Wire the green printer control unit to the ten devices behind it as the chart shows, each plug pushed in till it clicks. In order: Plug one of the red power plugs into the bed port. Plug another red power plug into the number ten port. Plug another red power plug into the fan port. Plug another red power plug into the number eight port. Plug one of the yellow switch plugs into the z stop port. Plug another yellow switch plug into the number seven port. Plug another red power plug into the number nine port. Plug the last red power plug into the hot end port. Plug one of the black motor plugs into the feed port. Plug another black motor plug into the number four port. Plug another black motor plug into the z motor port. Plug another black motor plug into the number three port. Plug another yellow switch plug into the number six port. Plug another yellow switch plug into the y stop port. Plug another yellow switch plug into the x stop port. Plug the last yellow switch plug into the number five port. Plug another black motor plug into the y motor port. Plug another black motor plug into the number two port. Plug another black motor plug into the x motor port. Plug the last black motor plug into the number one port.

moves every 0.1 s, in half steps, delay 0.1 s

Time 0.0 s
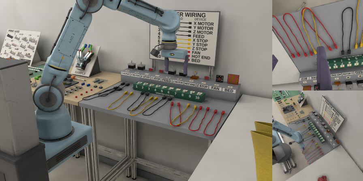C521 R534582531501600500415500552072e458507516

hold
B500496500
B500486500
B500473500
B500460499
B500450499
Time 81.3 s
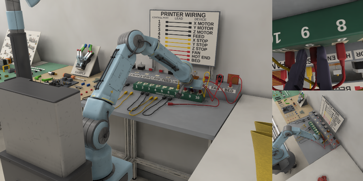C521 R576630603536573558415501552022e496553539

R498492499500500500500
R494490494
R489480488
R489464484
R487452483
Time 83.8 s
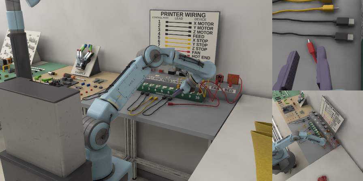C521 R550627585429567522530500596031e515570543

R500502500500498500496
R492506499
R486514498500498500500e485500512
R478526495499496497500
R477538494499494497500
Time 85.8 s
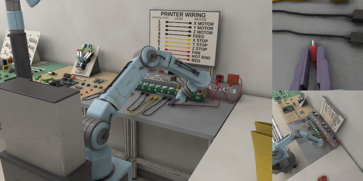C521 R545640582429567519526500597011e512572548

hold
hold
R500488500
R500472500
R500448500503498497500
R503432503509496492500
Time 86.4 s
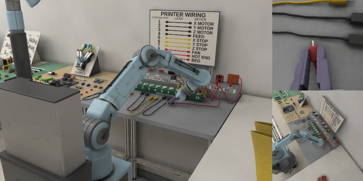C521 R545635582429568519526500597011e511569546

R512426515525490475500
R522428530542480457500
R534428549551472441500e455458489
R550430565553468429500
R558440578548464423500
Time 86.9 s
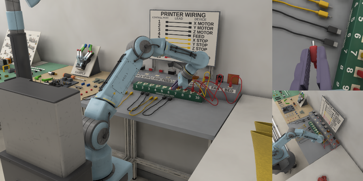C521 R551616590452581533502463593011e502558541

R568450588542462417500
R570474593533460412500
R569490590526460409500
R567498585517462409500
R562502575509464410500e475516532
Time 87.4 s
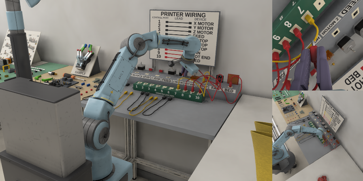C521 R569607613504585552436462567011e497559546

R548512560502472425500
R533524540499482445500
R520536521500490468500
R508542509500496487500
R503538503499500496500
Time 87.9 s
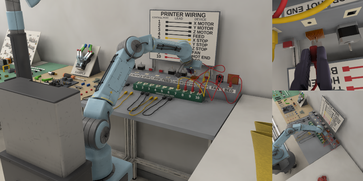C521 R578612625535575557414501552011e495563551

R500524500
R500512500
R500504500
hold
hold
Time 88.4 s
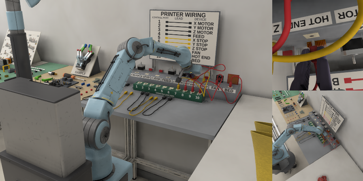C521 R578616625536574557414502552011e495564551

hold
R501504498501502503500
R503508499503502503500
R503510499
R501508498502500501500
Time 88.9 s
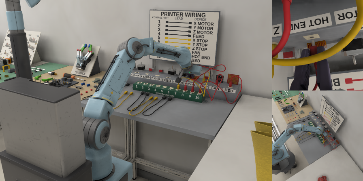C521 R579617625535574557415500552011e495564551

R500508500
R500510500
R500512500
R502516501
R502520501
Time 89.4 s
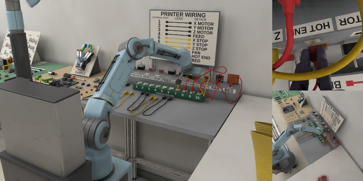C521 R579619625535573558415500552011e496563551

R502524501
R501526503
R501528503
hold
R502518501
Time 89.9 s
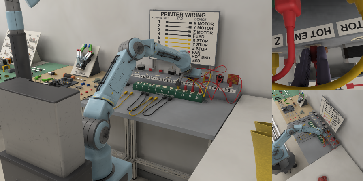C521 R579621625536573559415500552011e496564551

R502512501
R502506501
R502502501
R502498501
hold
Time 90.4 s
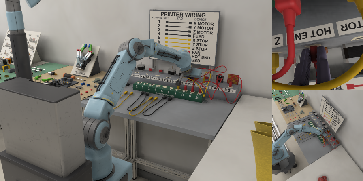C521 R579621625535574558415499552011e496564551

hold
R502506501
R502512501501500498511
R502506501
R502500501
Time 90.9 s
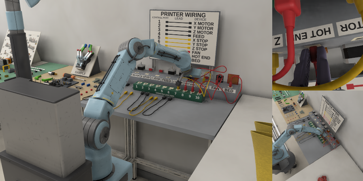C521 R578621625535573558415500552020e496564551

R500494500
R498492499
R493486496
R489478488
R489462484e480478489
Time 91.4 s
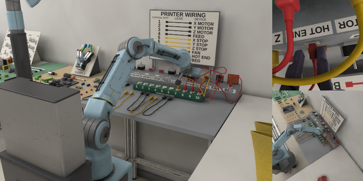C521 R577618624536573558415500552022e495562550

R488448479
R489446484499502502500
R492448485501504504500
R487460481508514513500
R478468470516528522512
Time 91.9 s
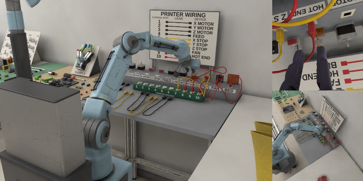C521 R574605619535574558418494557022e489555545

R468482458524546535500
R461492445531558548500
R455498439534566556500
R454498436536570558500e448462466
R451500438537570561500e449464464
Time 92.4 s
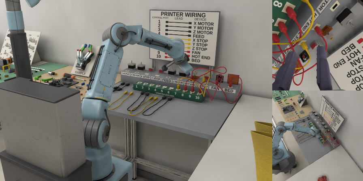C521 R563603604535572560470448580034e477544536

R453498438538570563500e454466460
R459502446538570563500
R466506457536570563500
R477520475536570564500
R484532491536570564500
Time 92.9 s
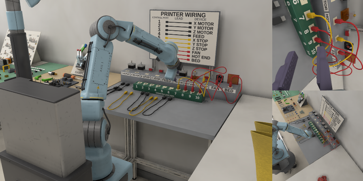C521 R553604591533570563554431548034e468538529

R489546501536568564500
R493554502538568565500
R495560503536566564500e503526541
R495560503534564564500
R495556503529554554500
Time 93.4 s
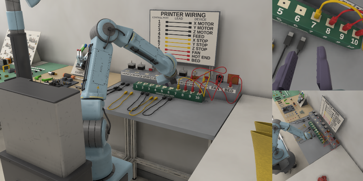C521 R551619592532568566595474481034e468543538

R498550499524544544500
R497538501514526528500
R500522500506512513500
R500512500503506505500
hold
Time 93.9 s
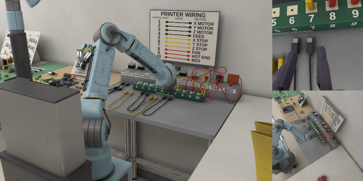C521 R551627592532567567590500457034e470547542

hold
hold
R498506506500504500490
R496514511500508500500
R493528521500514500500
R492538523500518500500
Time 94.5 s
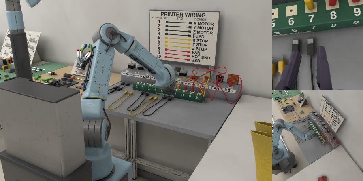C521 R550629594533567566589500455024e469548544

R494544517499514497500
R497542508499508497500
R499534504
R499520502502500501494
R498508499
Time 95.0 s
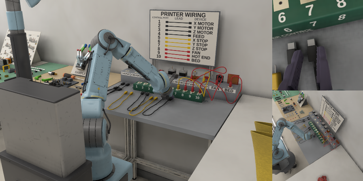C521 R549639598540567562584500446024e465556554

R496504501
hold
hold
R500498500500500500481
hold
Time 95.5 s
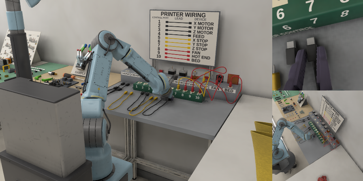C521 R549640598540567563584500446016e465556554

hold
hold
hold
hold
R496496492
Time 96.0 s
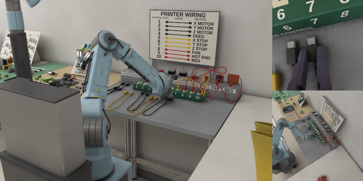C521 R549640598540567563584500446014e465556554

R489492482
R482488467
R476484458498500499500
R475476462495494496500
R480468470493488489500e479472468
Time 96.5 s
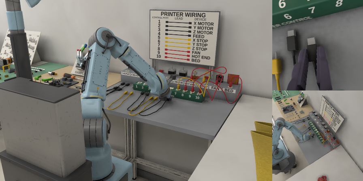C521 R544637590540567562584499446014e462550547

R488460485484474478500
R491454497474460464500
R492450504467446453500
R487448508461434445500
R484448511458430442500
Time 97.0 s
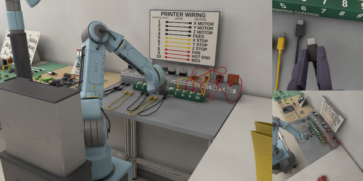C521 R541625588539568562591463483014e456543538

R479450514459430440500
R475450517461430441500
R471450518461428441500
R469452517460428443500
R468456519460428443500
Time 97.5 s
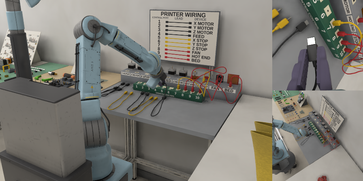C521 R534612592537570561545429554014e452537527

R468464521461428441500
R470476520462428443500
R471486524462426443500e497494489
R478496529462426443500
R486502542463428446500
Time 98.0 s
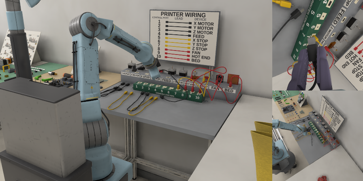C521 R526605597535573559460454580014e451534521

R500502551466434449500
R513504568473446460500
R524504580480460470500
R538502588489476484500
R545502593496490492500e526558587
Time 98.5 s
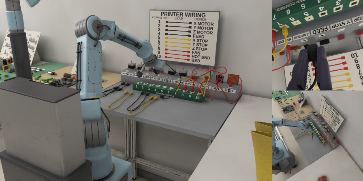C521 R528605612534575557417495555014e455539532

R550502592e531564586
R550502590e539566580
R548502577e541562566
R540504564
R531512548
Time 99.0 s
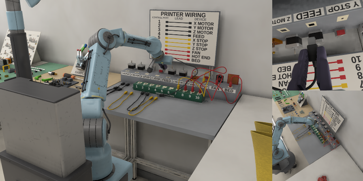C521 R541605636534575557414500551014e464556553

R522524535
R510534520
R504540508
R502532501
R500522500
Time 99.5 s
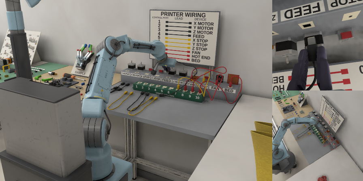C521 R546613644534574558414499552014e470564560

R500510500
hold
hold
hold
R503502499
R506506496502500501500
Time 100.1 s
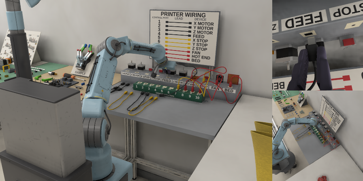C521 R546615644534574558414499552014e471565560

R506508496
R503508499
R500510500
R500512500
R500514500
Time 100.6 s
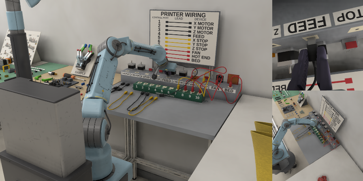C521 R547618644534574558414499552014e471564560

R500518500
R500522500
R500522500
R500524500
R500526500
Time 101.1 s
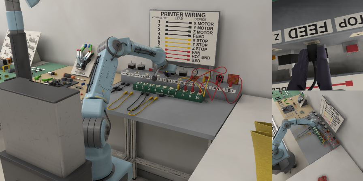C521 R547620644535573559414499552014e472565560

hold
hold
R500512500
R500506500
R500502500
R500498500
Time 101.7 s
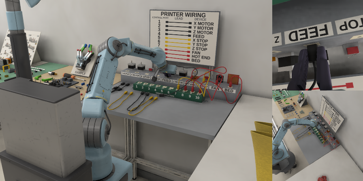C521 R547620644535573559414499552014e472565560

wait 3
R498496499
hold
hold
R498504499
R498510499500500500511
R498504499e494504504
